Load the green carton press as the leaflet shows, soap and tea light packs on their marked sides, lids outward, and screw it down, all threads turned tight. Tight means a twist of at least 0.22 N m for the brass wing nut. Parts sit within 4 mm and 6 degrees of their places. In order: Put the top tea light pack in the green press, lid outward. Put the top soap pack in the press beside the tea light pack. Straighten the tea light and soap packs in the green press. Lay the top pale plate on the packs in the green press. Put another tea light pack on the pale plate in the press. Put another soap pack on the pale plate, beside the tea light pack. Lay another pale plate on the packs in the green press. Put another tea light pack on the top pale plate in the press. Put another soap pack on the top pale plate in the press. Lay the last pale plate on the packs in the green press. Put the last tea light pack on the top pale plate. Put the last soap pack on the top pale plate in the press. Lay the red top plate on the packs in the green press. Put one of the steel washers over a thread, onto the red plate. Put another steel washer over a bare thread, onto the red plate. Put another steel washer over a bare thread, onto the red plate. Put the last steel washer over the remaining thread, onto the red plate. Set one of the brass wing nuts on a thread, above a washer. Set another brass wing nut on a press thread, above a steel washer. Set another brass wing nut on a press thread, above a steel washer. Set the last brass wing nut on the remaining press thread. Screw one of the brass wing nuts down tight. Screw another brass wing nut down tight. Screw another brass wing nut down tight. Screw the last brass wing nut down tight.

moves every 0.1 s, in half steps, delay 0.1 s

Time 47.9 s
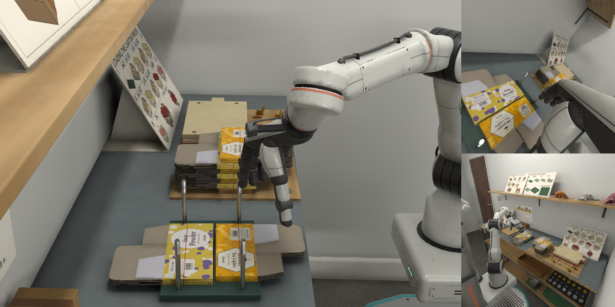C525 R517649522500600499456501590136t521481674i530651676m505653676r482653671l461647646e612588566

R457498459496462499500l499503498
R457498461496462501500
R457500461494464501500l499502499
R457498461494464501500l499502499
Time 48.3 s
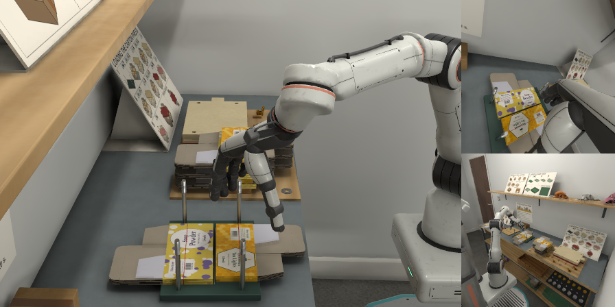C525 R507649513503600497433504574136t521481674i530651676m505653676r482653671l461648645e608591563

R457498461494464501500l499503498
R457498461494464501500l500501499
R457498459494464500500
R457498459494464500500l500502499
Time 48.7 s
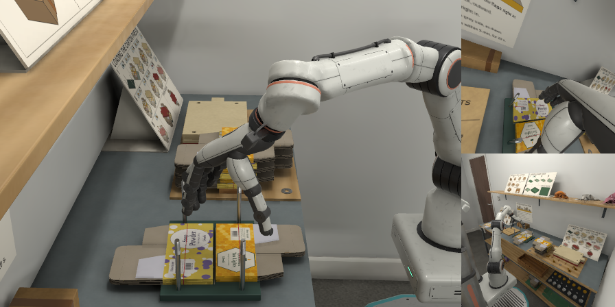C525 R498649504506600496415507553136t521481674i530651676m505653676r482653671l460648645e604594561

R457498461494464501500
R457498459494464501500
R459500459494464501500
R457506461494464500500
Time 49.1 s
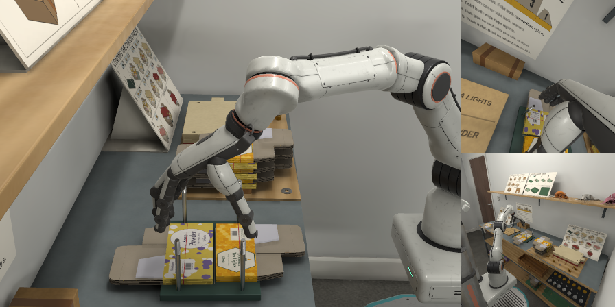C525 R487649494509599496404510524136t521481674i530651676m505653676r482653671l460650644e594602556

R456526466494468500500
R456552474496476501500
R463572485496484501500
R472578495496492501500
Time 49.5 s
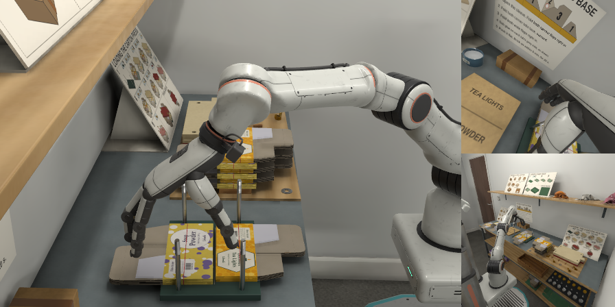C525 R479655488512599496401512504136t521481674i530651676m505653676r482653671l460650644e587609554

R480568501497496503500
R485552500497498503500
R494528500
R499508502
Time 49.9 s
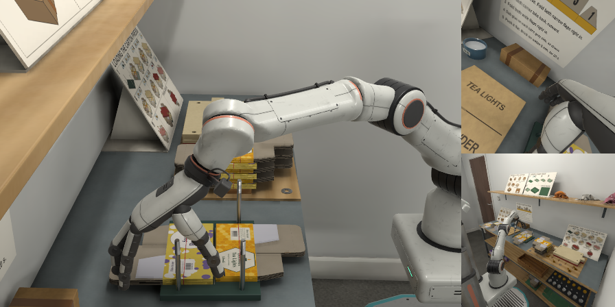C525 R474671487512599496401512498136t521481674i530651676m505653676r482653671l460650644e585612554

hold
hold
hold
hold
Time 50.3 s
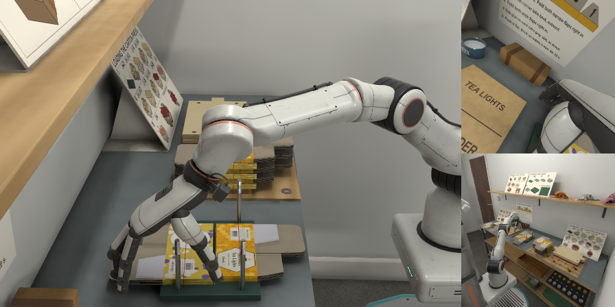C525 R474671487511599495401511499136t521481674i530651676m505653676r482653671l460650644e585611554

R502512500
R500526500
R500534500
R499528502
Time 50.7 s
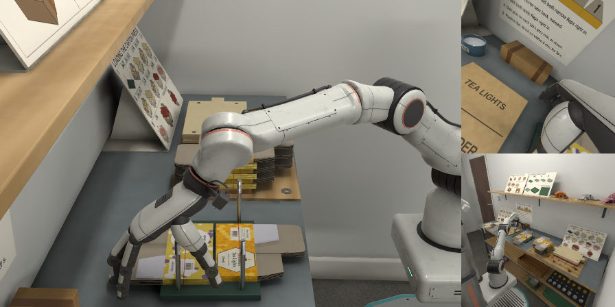C525 R473676486511599495401511499136t521481674i530651676m505653676r482653671l460650644e585611554

R500516506
R501504510
R502496510
R502496510
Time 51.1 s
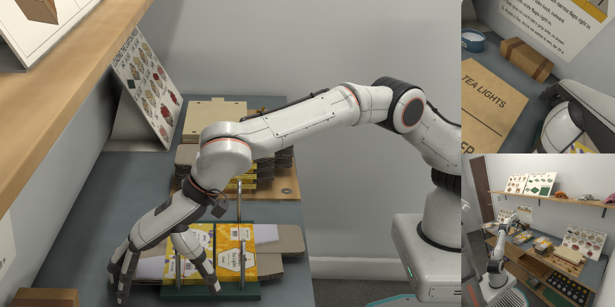C525 R473679488511599495401511499136t521481674i530651676m505653676r482653671l460650644e585610555

hold
hold
hold
R501498506
R502498508
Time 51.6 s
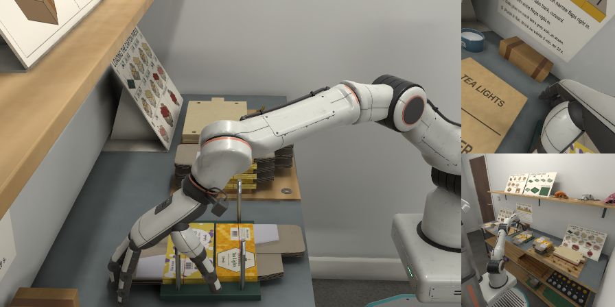C525 R473679488511599495401511499136t521481674i530651676m505653676r482653671l460650644e585610555

hold
hold
hold
R501480498t500495496i500506496m501505497r500504497l500505496
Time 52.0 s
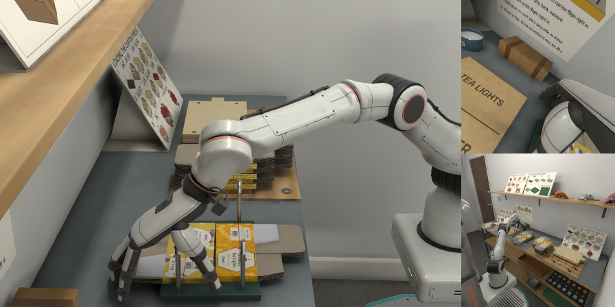C525 R473679489511599495401511499136t521481674i530651676m505653676r482653671l460650644e585610556

R503456495t500488493i500509493m501511493r500513492l500510492
R503424497t504484491i500515490m500510492r500515489l499515488
R502404501t500483491i500514489m500514489r500516487l499513489
R503404503t499489493i500513490m500511491
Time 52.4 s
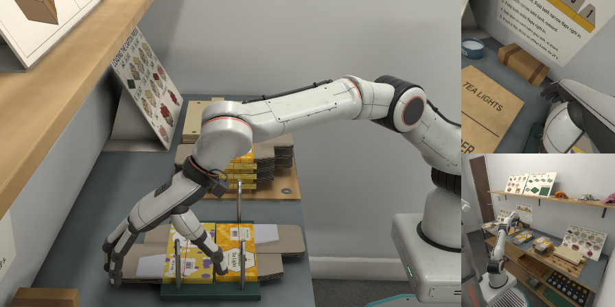C525 R473664488511599495401511499136t524464664i530666665m506665666r482669659l461661636e584611555

R504416507i500507494m500509494l499505495
R503432514t499498498
R504456534m500501499
R507480554l499505496
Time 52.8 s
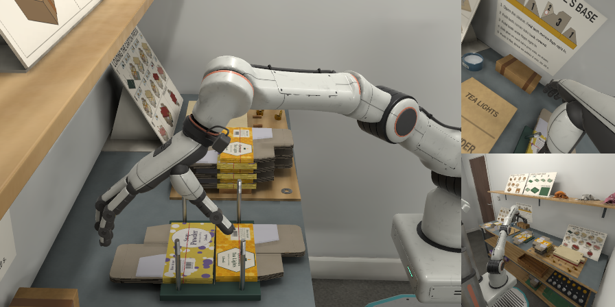C525 R473650491511599495401511499136t522458660i530673659m506674660r482674655l461662635e582614554

R508488564
R510490572l499505495
R512496594500500502500l498506494
R511496609
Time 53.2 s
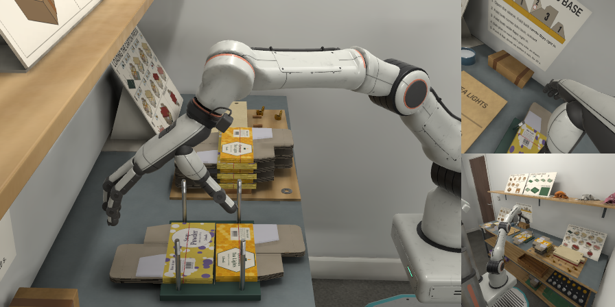C525 R475648508511599495401511498136t521458660i530673659m506674660r482674655l460666632e591600566

R512496612
R512498612500500502500
R512498612l500502498
R512496611502502501500
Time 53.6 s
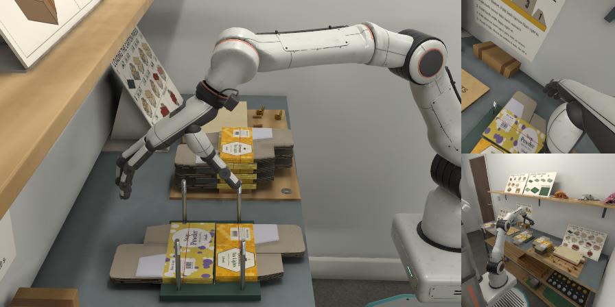C525 R477648533509599494400509498136t521458660i530673659m506674660r482674655l459669629e601590578

R511498609502502501500
R512498612
R512498611500502502500
R512498612
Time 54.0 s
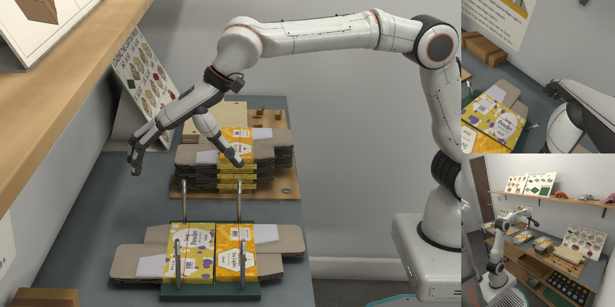C525 R479648554508600495400508499136t521458660i530673659m506674660r482674655l459670627e607586585

R512498611502500501500
R511498609502500501500
R511498609
R512498612500502502500
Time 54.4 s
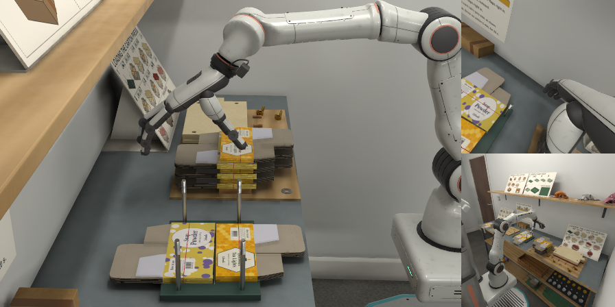C525 R481648578507600495400507499136t521458660i530673659m506674660r482674655l459670627e613583591

R512496611
R513498608502500501500
R512498612
R512498611502502501500
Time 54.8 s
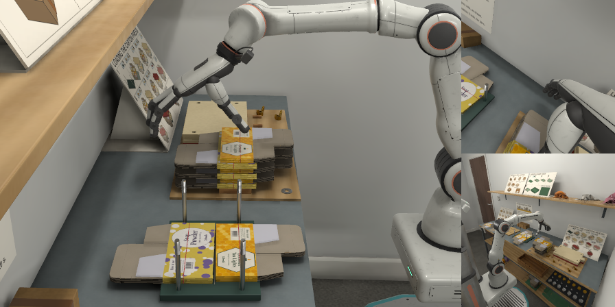C525 R483648606505600495400505499136t521458660i530673659m506674660r482674655l459670627e615583598

R511498609
R513498608
R512498612500500502500
R512498611
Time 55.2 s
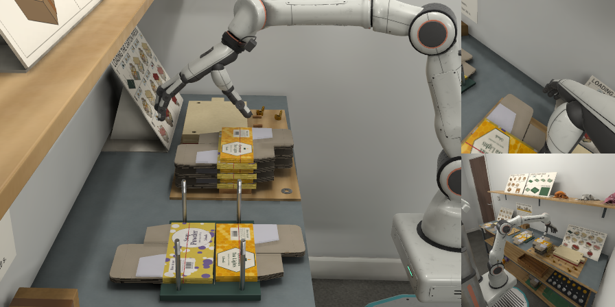C525 R485648627505600495400505499136t521458660i530673659m506674660r482674655l459670627e614583602

R511498609502502501500
R511498609502502501500
R511498609
R512500611500502502500
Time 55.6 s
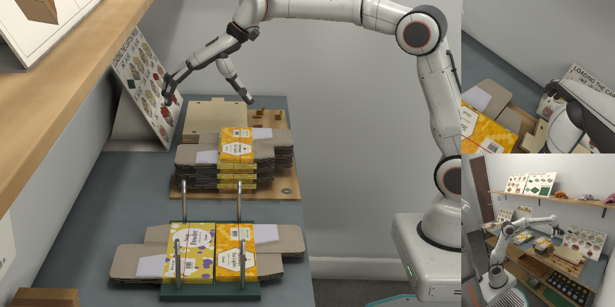C525 R487648655503600495400503500136t521458660i530673659m506674660r482674655l459670627e609587612

R512500611
R513510608502500501500
R511526600502500501500
R509546593
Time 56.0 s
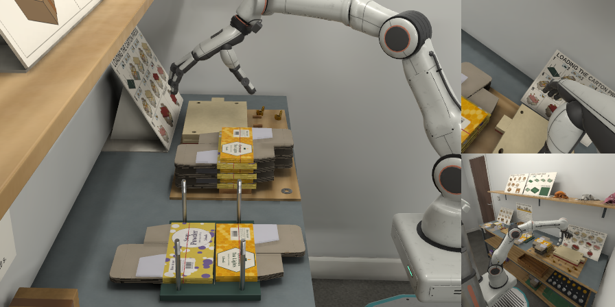C525 R490651679502600495400502500136t521458660i530673659m506674660r482674655l459670627e603593623

R509564582500502502500
R508568566
R505554544
R504534524
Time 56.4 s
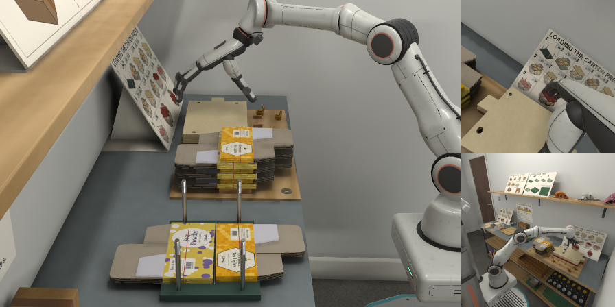C525 R491665694501600494400501500136t521458660i530673659m506674660r482674655l459670627e600600632

hold
R502498500
R500496498502500501500
hold
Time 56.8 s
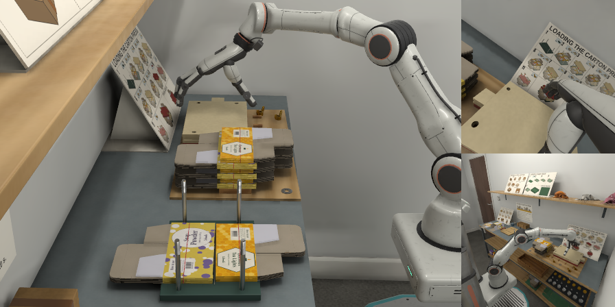C525 R491667695501600495400501500136t521458660i530673659m506674660r482674655l459670627e600600633

hold
R505512497
R507530494502502501500
R507538494
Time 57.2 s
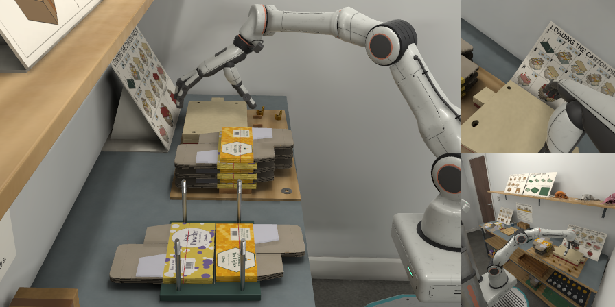C525 R491670695501600496400501501136t521458660i530673659m506674660r482674655l459670627e600599632

R505534495
R503530497
R501522498
R502510500
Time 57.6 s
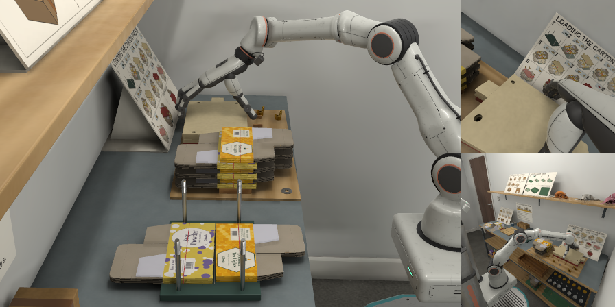C525 R492677694500600496400500501136t521458660i530673659m506674660r482674655l459670627e600599631

hold
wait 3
R501498498
R503498495
hold
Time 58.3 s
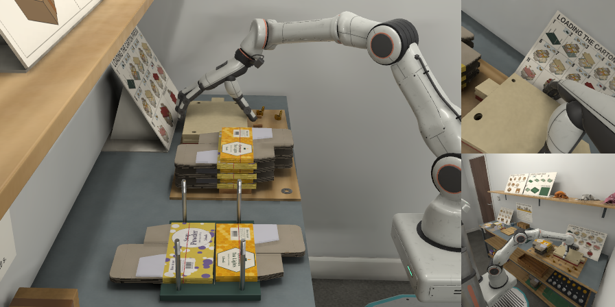C525 R492678694500600496400500501136t521458660i530673659m506674660r482674655l459670627e600599631

hold
R501498498
hold
Rt500504502i500498502m500498502r500498502l501497503
Rt500510505i500492507m500492507r500492507l501491508
Rt500513507i500489510m500488510r500488510l501488511
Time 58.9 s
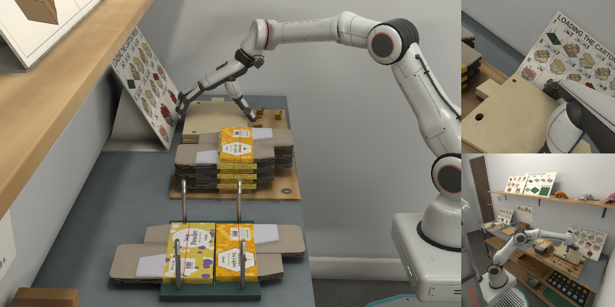C525 R492678694500600496400500501136t521461662i530670662m506671663r482672658l460666631e601598631

Rt500502503m500488509r500488509l500489509
Rt500500501i500497500m500500498r500499500l500499501
Rt500510505i500494500m500500496r500499500
Rt500523509i499491501m500498497
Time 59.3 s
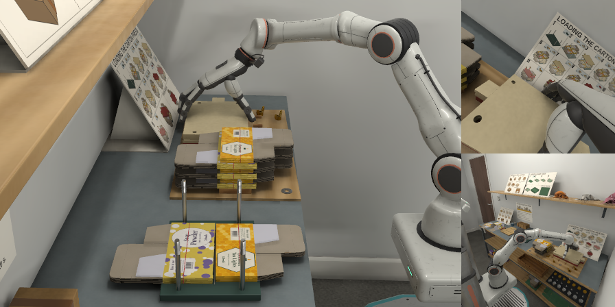C525 R492678694500600497400500501136t522463664i530667665m506667665r482667662l460660637e601598631

Rt500523510i499489504m500495501r500497501
R500500498t499523509i499483508m500489505r500495502l500499501
Rt499526508l500496503
Rr501497501
